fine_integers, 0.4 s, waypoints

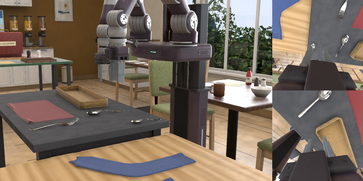R 386 12 138, -1 -1 -100, 91 -42 0, 36. L 486 310 186, 0 0 -100, -1 -100 0, 36. Base. Camera 1103 1419 372, -53 -83 -18, -85 53 0
38576,1167,13754,26381,16936,-186,3558,48634,30983,18573,31378,-142,2,3582,0,0,0

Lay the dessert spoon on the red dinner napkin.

41315,5330,13766,18256,25499,-63,3558,49684,31507,18489,31418,-126,86,3582,-8,10,3
